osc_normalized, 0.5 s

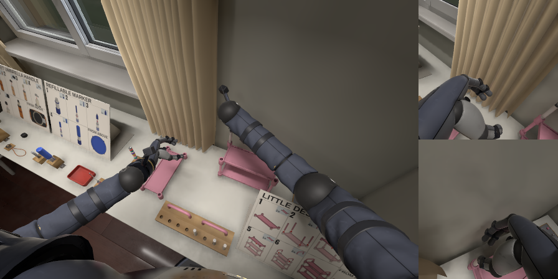R 636 -11 242, 21 26 -94, 47 -87 -14, 25, tips 15 27 124, 24 67 125, 7 66 125, -10 40 66, -21 39 60. L 494 205 247, 50 -65 -57, -80 -60 0, 55, tips 15 -12 125, 24 -82 125, 6 -82 125, -10 -40 66, -21 -39 60. Base. Camera 123 13 847, 59 10 -80, 18 -98 0

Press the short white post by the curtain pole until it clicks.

[-0.001, -0.006, -0.074, -0.009, -0.006, 0.001, 0.48, 0.000, 0.000, 0.000, 0.000, 0.000, 0.000, 0.000, 0.000, 0.000, 0.000, 0.000, 0.000, 0.000, 0.000, 0.000, 0.000, 0.000, 0.000, 0.000, 0.000, 0.000, -0.15, 0.000, 0.000, 0.000, 0.000, 0.000, 0.000, 0.000, 0.000, 0.000, 0.000, 0.000, 0.000, 0.000, 0.000, 0.000, 0.000, 0.000, 0.000]
